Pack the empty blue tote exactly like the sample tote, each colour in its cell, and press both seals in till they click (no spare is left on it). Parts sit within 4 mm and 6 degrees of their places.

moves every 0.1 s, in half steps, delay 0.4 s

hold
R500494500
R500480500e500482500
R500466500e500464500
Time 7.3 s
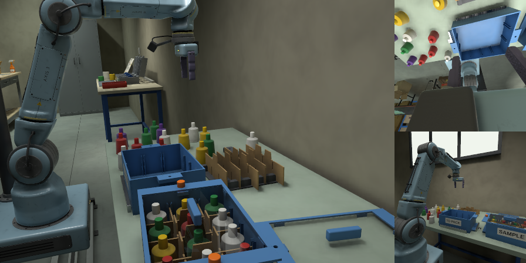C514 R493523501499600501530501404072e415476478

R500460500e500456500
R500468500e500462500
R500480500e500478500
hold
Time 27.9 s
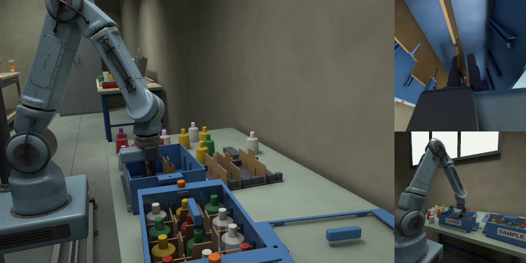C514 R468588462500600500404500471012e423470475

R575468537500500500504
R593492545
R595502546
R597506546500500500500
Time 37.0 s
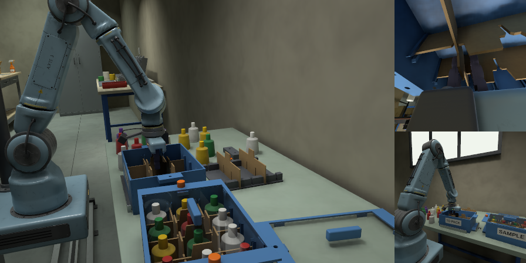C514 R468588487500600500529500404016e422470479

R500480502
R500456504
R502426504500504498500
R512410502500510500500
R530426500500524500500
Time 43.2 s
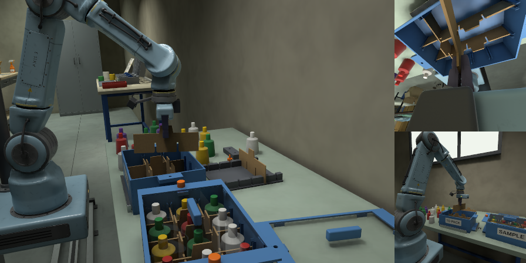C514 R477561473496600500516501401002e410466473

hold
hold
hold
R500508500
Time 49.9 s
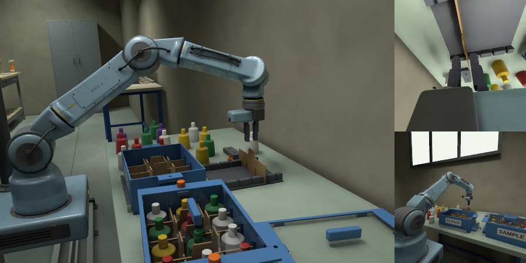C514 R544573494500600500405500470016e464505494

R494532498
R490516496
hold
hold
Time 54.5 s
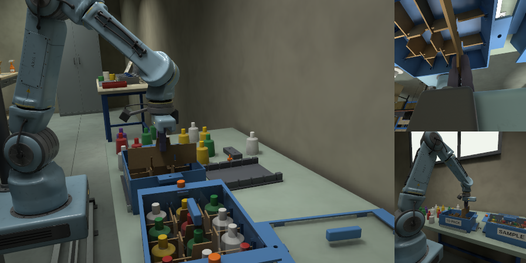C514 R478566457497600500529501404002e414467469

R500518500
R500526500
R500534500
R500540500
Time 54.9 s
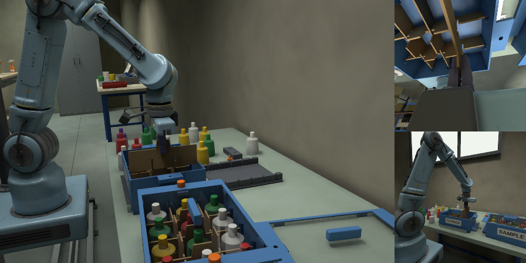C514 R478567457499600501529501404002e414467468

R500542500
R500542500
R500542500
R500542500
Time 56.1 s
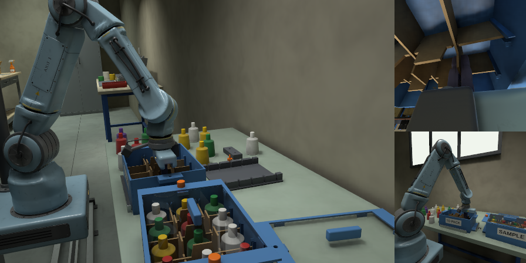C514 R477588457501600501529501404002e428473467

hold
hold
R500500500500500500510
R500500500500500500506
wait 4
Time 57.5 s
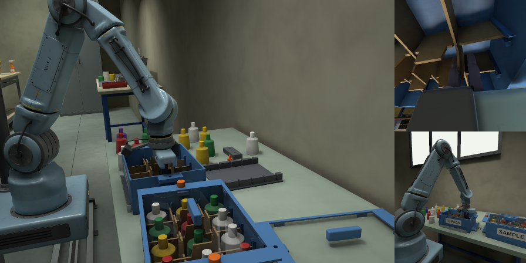C514 R478587457500600501529501404012e427472467

R531458588
R534478595
R538494599
R538502599
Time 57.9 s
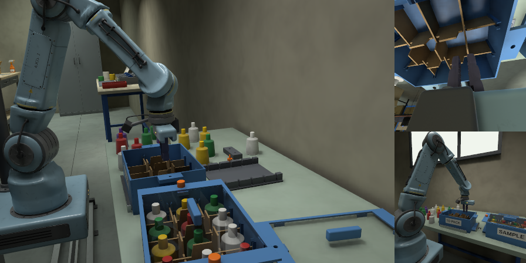C514 R479571462501600501529501404012e416468470

R536508599
R536510599500500500500
R536512597
R536514597
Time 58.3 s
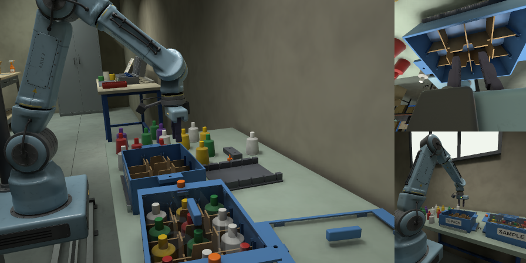C514 R486564482501600501529500404030e418468475

R536516597500500500500
R533516591
R525518568
R515518544
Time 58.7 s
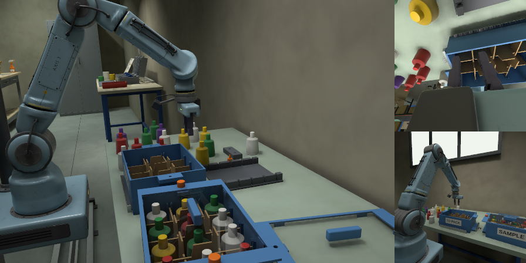C514 R494566504500600500529500404030e427473484

R506512520
R502504506
hold
hold
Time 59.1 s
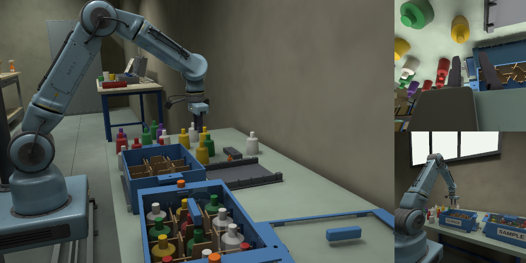C514 R501570523500600500529500404030e435479493

R504516498
R508534494
R506548496
R502550498
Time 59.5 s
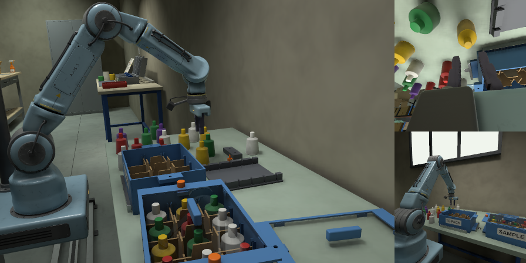C514 R501572525500600500529500404030e437481495

R500538496
R504522492
R502508492
hold
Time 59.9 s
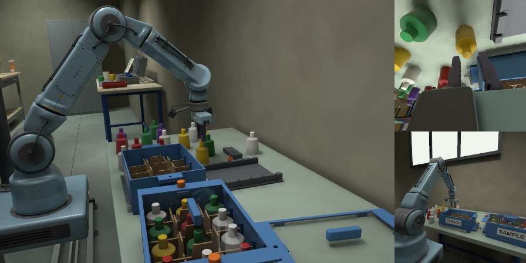C514 R502579525500600500529500404030e440483496

hold
R500500500500500500470
hold
hold
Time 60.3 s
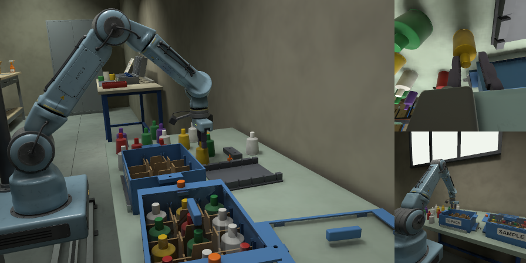C514 R503584523500600500529500404030e442485496

hold
hold
hold
hold
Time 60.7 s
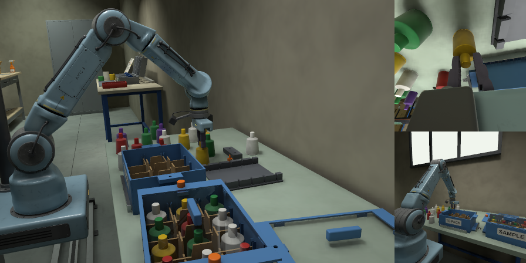C514 R503584523500600500529500404017e442485496

hold
R500478500
R498452498
R492424488
R486408478
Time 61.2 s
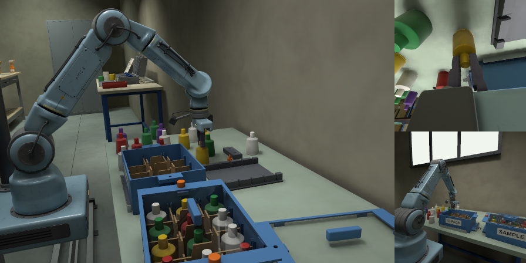C514 R503584523500600500529500404015e442485496

R471408460
R459422443
R451442427
R445460419
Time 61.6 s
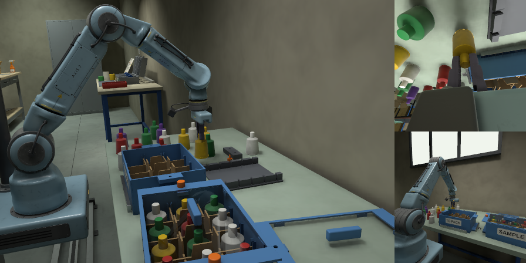C514 R502577523500600500529500404015e438481494

R439478411
R437492411
R439502411
R439506411
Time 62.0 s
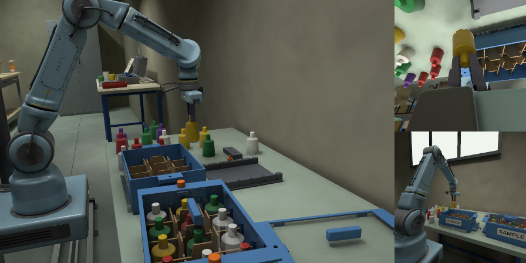C514 R494557511501600501529500404015e424472485

R437508413
R437508411
R439508411498500502500
R441508415
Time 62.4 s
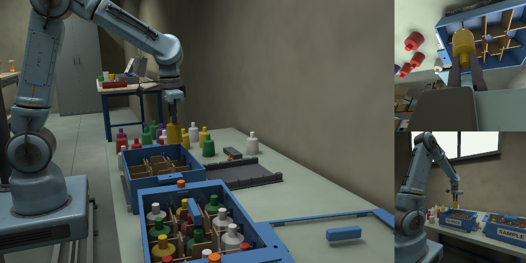C514 R482554494501600501529501404015e409466477

R453506435
R467504457
R486502478
hold
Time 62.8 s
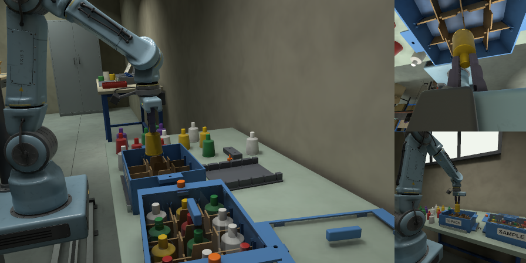C514 R467556472500600500529500404015e397463471

hold
hold
R502514500
R502530500
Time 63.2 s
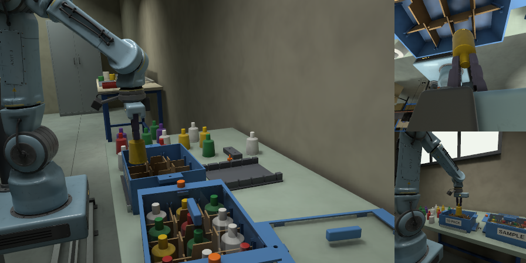C514 R460557462500600500529500404015e391463469

R500546500
R498560500
R500570500
R500572500
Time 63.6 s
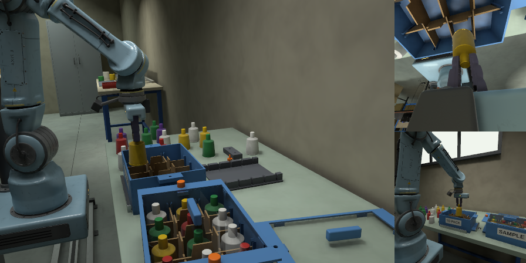C514 R460560462500600500529500404015e392463469

R500558500
R500542500
R500528500
R500520500500500500510
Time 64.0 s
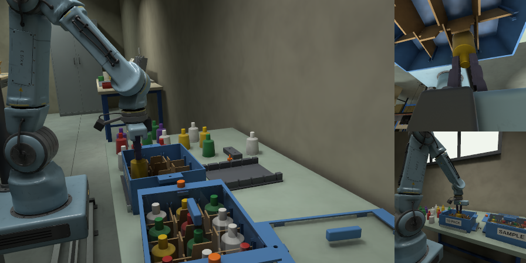C514 R460573462500600500529500404015e401464470

R500510500500500500508
R500502500
hold
hold
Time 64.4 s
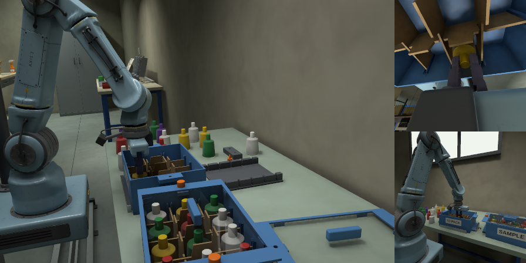C514 R460582462500600500529500404015e410466470

hold
R500480502
R498456506
R492430514
R488420526
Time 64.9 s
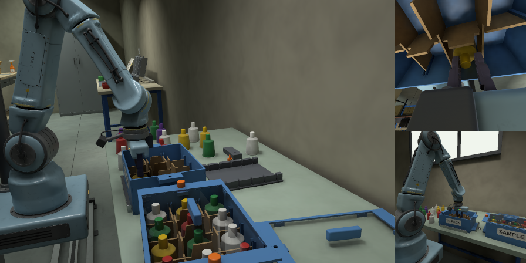C514 R460583462500600500529500404023e412466470

R479442554
R469476581500500500507
R464498597
R460506599
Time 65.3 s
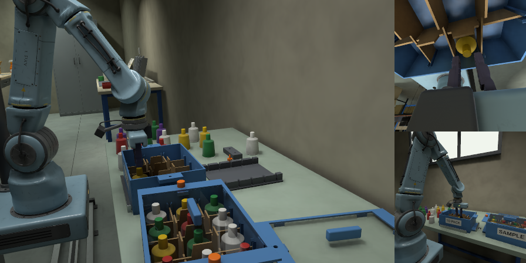C514 R459574463500600500529500404023e403464470

R460508597
R460510599502498500500
R462510599
R462510599
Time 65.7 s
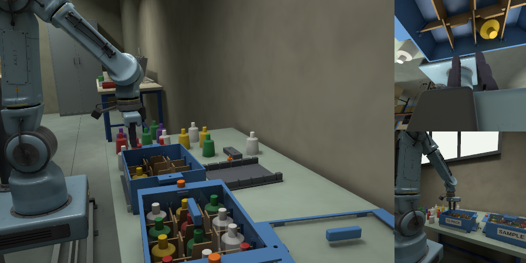C514 R453566479500600499529499404030e391463471

R462512597
R463516591
R473520570
R483518542
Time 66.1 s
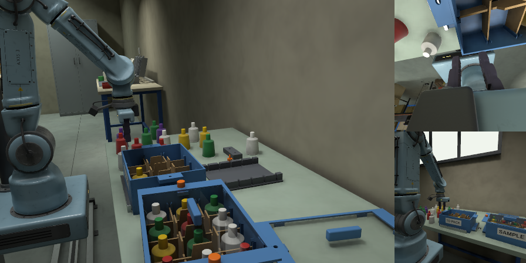C514 R444568500500600499530499404030e389463473

R492512520
hold
hold
hold
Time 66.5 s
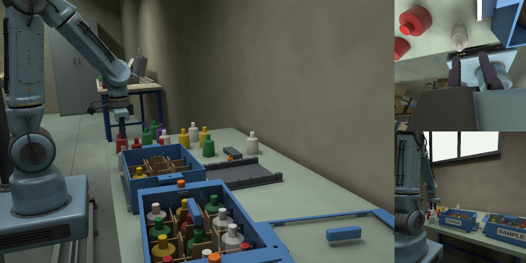C514 R437571518500600499530499405030e394463478

R500516500
R500534498
R500544498
R500546496
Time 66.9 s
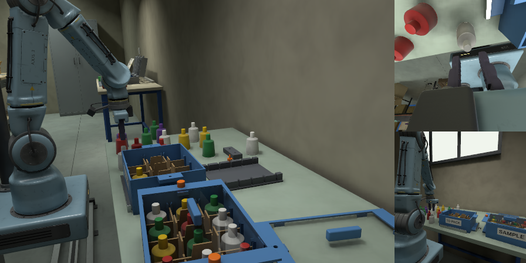C514 R436573521500600500530500405030e395464480

R502534494
R504520492
R502508492
hold
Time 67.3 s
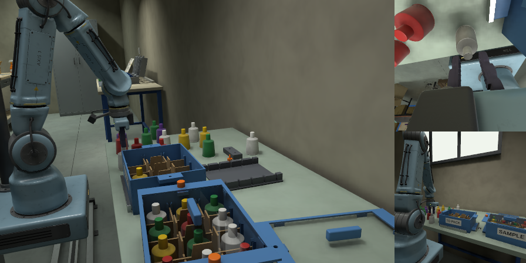C514 R436579520500600500530500404030e400465483

hold
R500500500500500500470
hold
hold
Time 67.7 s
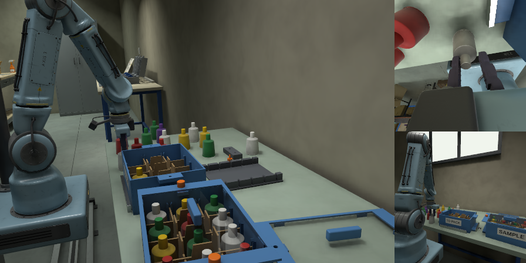C514 R436584519500600500530500405030e405466485

hold
hold
hold
hold
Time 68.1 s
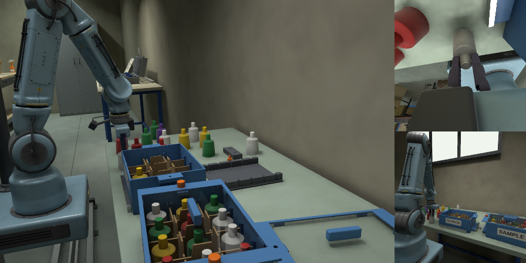C514 R436584519500600500530500405017e405466485

hold
R500480500
R500458498
R502432494
R508414488
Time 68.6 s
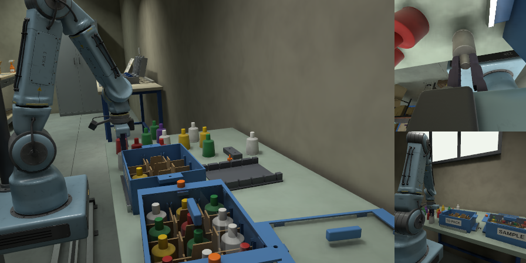C514 R436584519500600500530500405015e405466485

R514410476
R521416460
R531438439
R539458425
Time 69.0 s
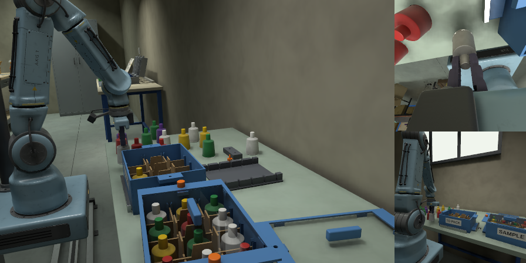C514 R436575518500600500530500405015e397464480

R543480419
R543494419
R531506439
R519512462498502500500
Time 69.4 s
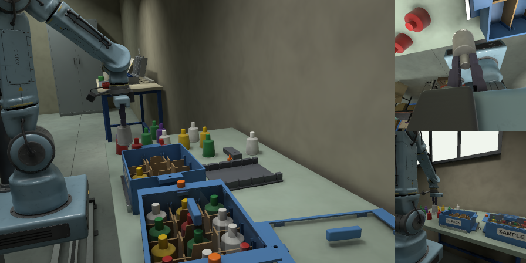C514 R441558510500600500530500405015e384463472

R508510482
hold
R500500500
hold
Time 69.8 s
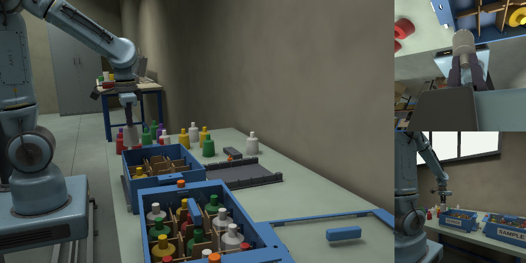C514 R449556494500600501530501405015e383463470

R500502500
R500514500
R500528500
R500546502
R500558500
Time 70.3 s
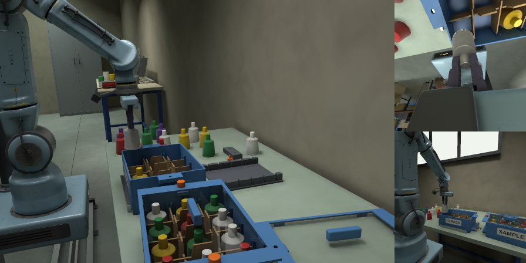C514 R450557492500600500529500404015e384463471

R500570500
R500572500
R500562502
R500546500
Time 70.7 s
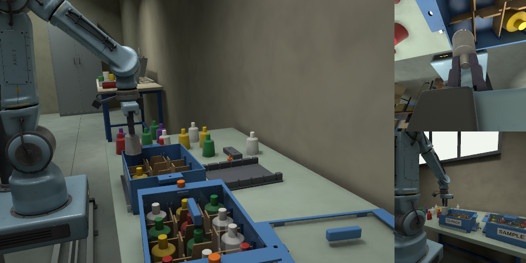C514 R450561492500600500529500404015e388463472

R498532500
R500522500500500500510
R500510500500498500508
hold
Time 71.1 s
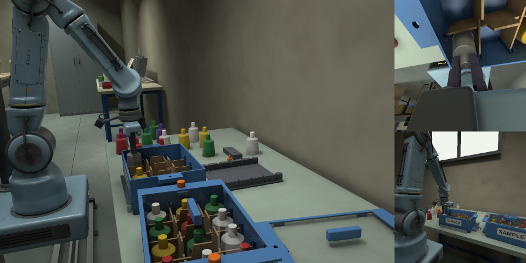C514 R451578492500600500529500404015e401464476

hold
hold
hold
R500480502
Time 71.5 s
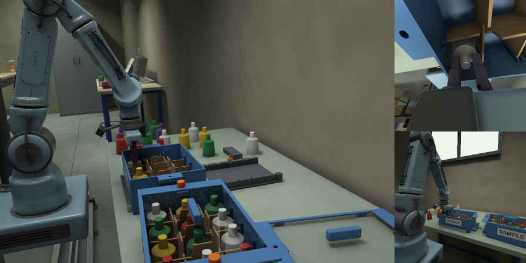C514 R450583492500600500529500404020e406465477

R500458506
R500432512
R506418520
R517428546
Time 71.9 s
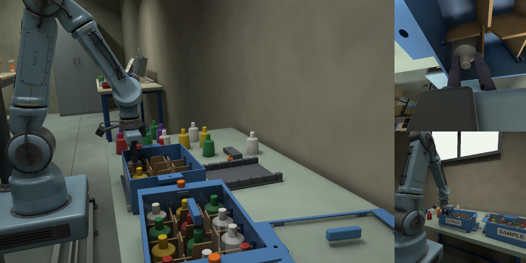C514 R450583492500600500530500405023e406465477

R527454572500502500507
R533488589
R534514593
R536526595
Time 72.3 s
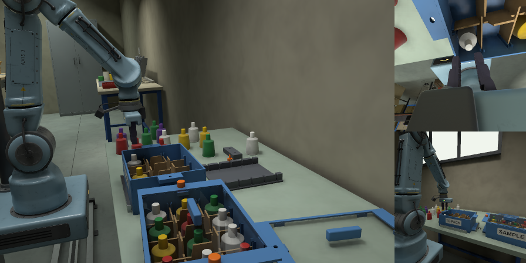C514 R451567495500600500530500405024e394463474

R534528595502500500500
R531528594
R531526590
R525520570
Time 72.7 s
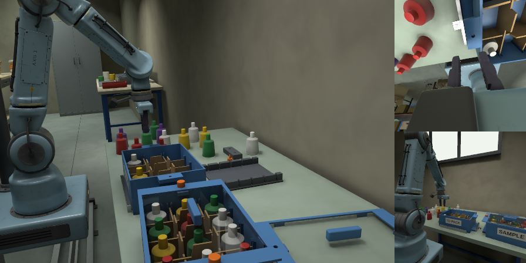C514 R458566515500600499529499404030e401464479

R517514544
R508506522
hold
hold
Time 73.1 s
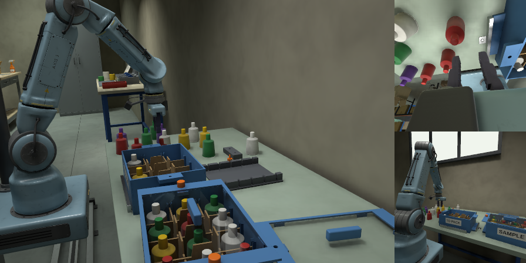C514 R465571534500600500529500404030e415469490

hold
R500516500
R500534500
R500546500
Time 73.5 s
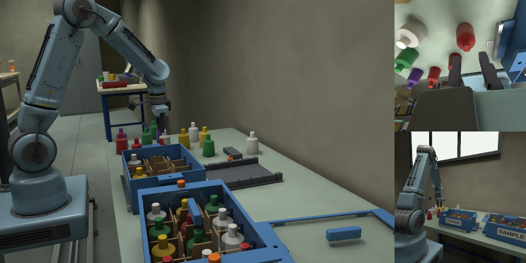C514 R466573538500600500529500404030e419472494

R498544498
R500532494
R502518492
R502508494
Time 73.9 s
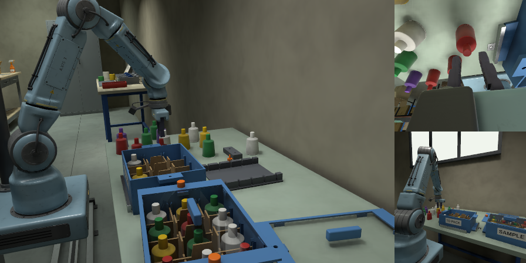C514 R466577538500600500529500404030e421473495

hold
hold
R500500498500500500470
hold
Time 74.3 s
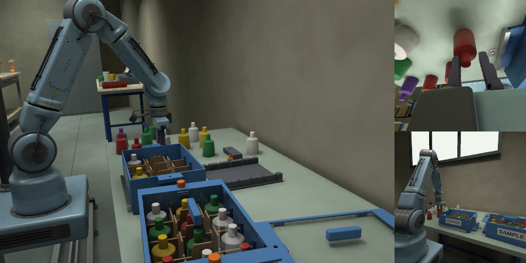C514 R466584537500600500529500404030e424475498

R500500500
hold
hold
hold
hold
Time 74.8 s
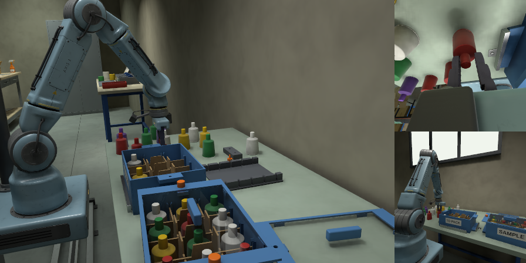C514 R467584537500600500529500404018e424475497

hold
R500478500
R502452496
R504426484
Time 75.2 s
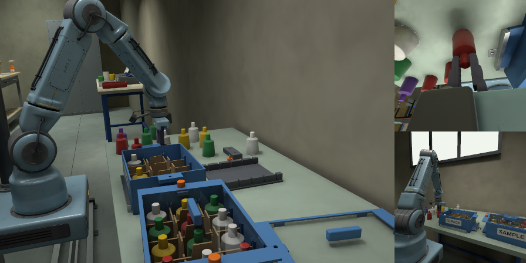C514 R467584537500600500529500404015e424475498

R512412470
R517414448
R523428430
R529444416
